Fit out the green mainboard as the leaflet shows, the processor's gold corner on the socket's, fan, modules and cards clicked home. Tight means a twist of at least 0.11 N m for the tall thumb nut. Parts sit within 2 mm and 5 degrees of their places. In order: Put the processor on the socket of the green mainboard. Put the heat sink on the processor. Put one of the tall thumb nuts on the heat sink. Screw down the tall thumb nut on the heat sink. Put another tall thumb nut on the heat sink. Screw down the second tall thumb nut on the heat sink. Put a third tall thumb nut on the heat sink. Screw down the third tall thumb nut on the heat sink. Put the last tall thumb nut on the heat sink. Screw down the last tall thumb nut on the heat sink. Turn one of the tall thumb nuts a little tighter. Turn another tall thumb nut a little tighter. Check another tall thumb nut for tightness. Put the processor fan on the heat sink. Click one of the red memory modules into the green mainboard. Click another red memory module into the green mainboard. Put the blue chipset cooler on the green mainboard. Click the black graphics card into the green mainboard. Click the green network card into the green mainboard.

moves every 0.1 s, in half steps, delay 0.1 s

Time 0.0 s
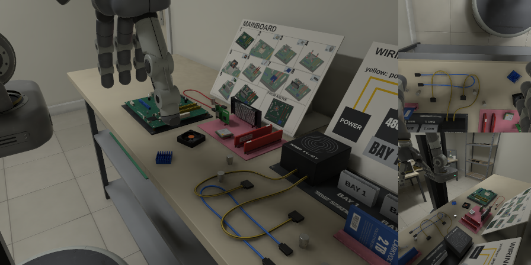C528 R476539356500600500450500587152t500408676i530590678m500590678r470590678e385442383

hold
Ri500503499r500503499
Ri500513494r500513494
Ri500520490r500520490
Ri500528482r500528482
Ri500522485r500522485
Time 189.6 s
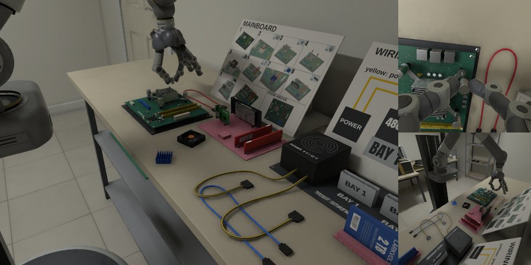C528 R473587517505600504581494558011t500481676i530603673m500515678r470600674e425462447

R497510499
R497518499
R498518501
R500512500
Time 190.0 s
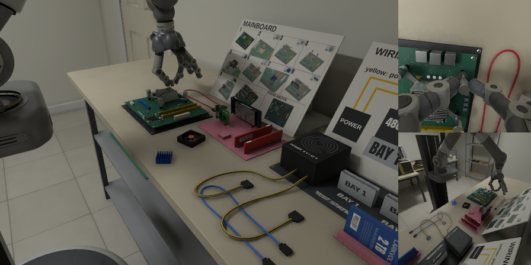C528 R473590517505600503581494558011t500481676i530603673m500515678r470600674e425462448

R500508500
R500506500
R500508500
R500508500
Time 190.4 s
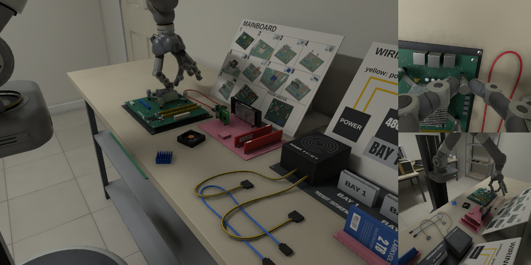C528 R473592518505600504581494558011t500481676i530603673m500515678r470600674e426463449

R500508500
R500506500
hold
hold
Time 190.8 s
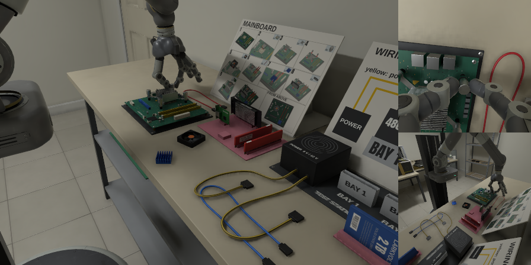C528 R473593518505600504581494558011t500481676i530603673m500515678r470600674e426464450

R500500500500546500500t500506498m500491497r500499500
R500500500500592500500i500499500m500490497r500497501
R500502500500606500500t500507498r500496502
R502500499500608500500i500498501r500496502
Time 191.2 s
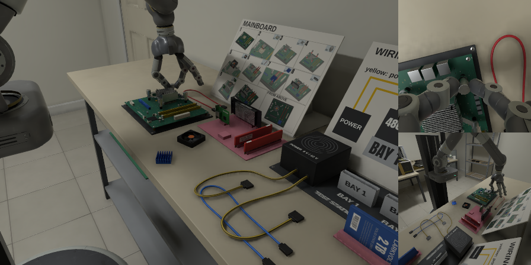C528 R473593518506600501598494516011t500481675i530603673m500515678r470599674e423464453

R502500499500608500500i500496502m500490496
R500502500500608500500
R500502500499610498500
R500500500497604499500t500505498i500498501m500492497
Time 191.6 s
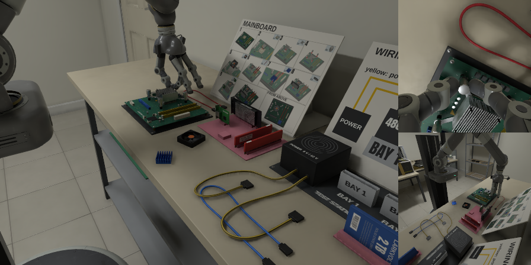C528 R474593518505600497578494437010t500480676i530599675m500514678r470602673e417466459

R496502499492570495500t500503499i500501500m500498500r500494503
R496502501481524490500t500499500m500501500r500497501
R494502500486464490500t500498500m500502500
R495502498494414496500t500497500m500503500
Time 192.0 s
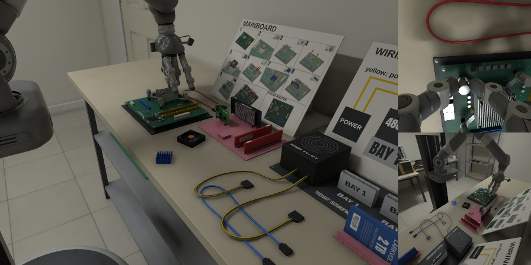C528 R473593518508599486548484414013t500480676i530600675m500516679r470596675e411471467

R498500494499392498500t500495500m500504500
R499500496500390500500
R497500499500392500500t500496500
R499500498500396500500t500501500i500519487m500496499r500524486
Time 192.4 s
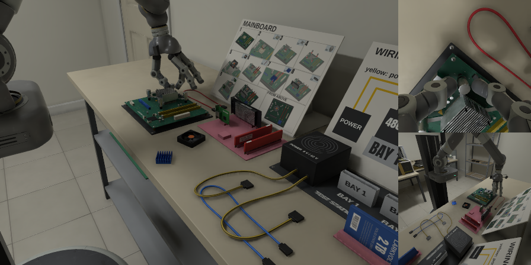C528 R473594517517598496596483476020t500477675i530600675m500520679r470595675e412465461

R499500496500400500500t500504500i500525482m500494499r500529481
R501500496500402500500
R501498497501426502500t500504500i500511491m500497500
R502498499501464502500t500499500r500504497
